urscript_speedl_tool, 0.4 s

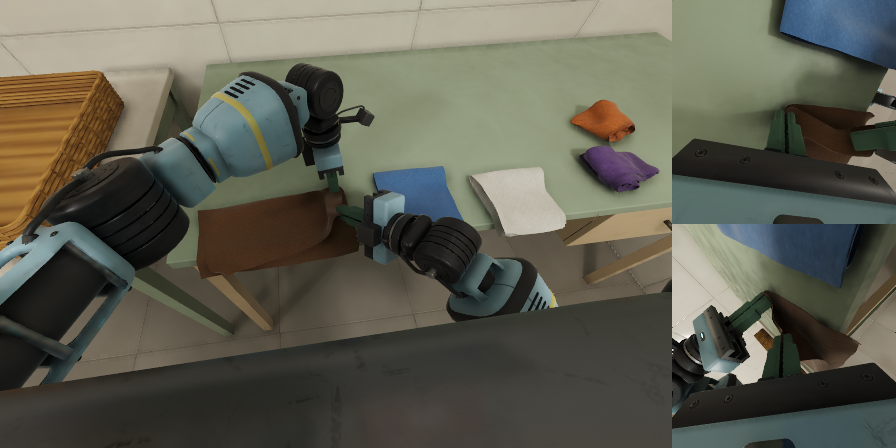R 15 435 297, -67 44 60, 5 83 -55, 2. L -5 462 387, 14 99 -9, 15 -11 -98, 2. Base. Head -8 58. Camera 1280, 0 85 53, 100 0 0

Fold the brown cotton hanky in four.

speedl(in_tool([0.005, -0.013, 0.011, 0.00, 0.00, 0.00]), a=5) # right
rq_move(255) # right
speedl(in_tool([0.001, -0.020, -0.001, 0.00, 0.00, 0.00]), a=5) # left
rq_move(216) # left
set_base([0.000, 0.000, 0.000])
set_head([0.00, 0.00])
